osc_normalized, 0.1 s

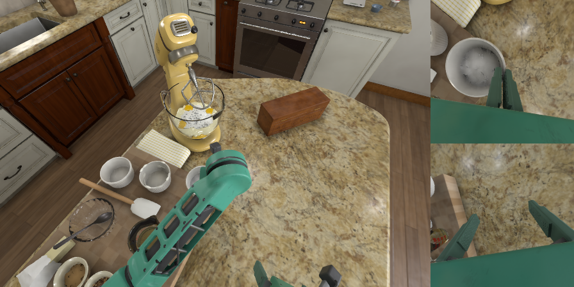R 343 -96 1085, 38 16 -91, 3 -99 -16, 104. L 512 148 1055, 30 23 -92, 42 -90 -9, 6. Base. Camera 265 32 1641, 52 26 -82, 45 -89 0

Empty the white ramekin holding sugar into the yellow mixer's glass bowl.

[0.000, 0.000, 0.000, 0.000, 0.000, 0.000, -1.00, 0.077, 0.015, 0.118, -0.014, -0.007, -0.009, 1.00, 0.000, 0.000, 0.000]
